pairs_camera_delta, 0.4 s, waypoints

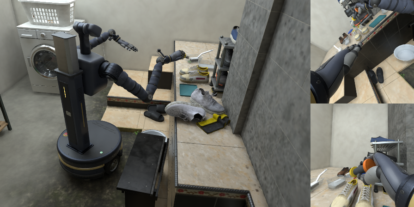R 225 -400 1934, 59 1 80, 69 -52 -51, 11, tips 15 33 124, 24 64 126, 6 54 124, -10 43 56, -22 41 51. L -268 -461 2132, 14 86 49, -97 2 24, 30, tips 56 -104 74, 27 -144 97, 4 -153 102, -18 -145 97, -40 -123 85. Base. Camera 1564, 6 -85 -53

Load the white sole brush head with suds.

R: position x=+0 y=+0 z=+0 grip=-11 thumb thumb_x=+7 thumb_y=+32 thumb_z=-15 index index_x=-5 index_y=-31 index_z=-15 middle middle_x=-1 middle_y=-2 middle_z=-1 ring ring_x=+0 ring_y=-1 ring_z=+0 little little_x=+0 little_y=+0 little_z=+0 | L: position x=+0 y=+0 z=+0 grip=+1 thumb thumb_x=+0 thumb_y=+0 thumb_z=+0 index index_x=+0 index_y=+0 index_z=+0 middle middle_x=+0 middle_y=-1 middle_z=+0 ring ring_x=+0 ring_y=+0 ring_z=+0 little little_x=+0 little_y=+0 little_z=+0 | base forward=-11 left=+0 turn_left=+0.0
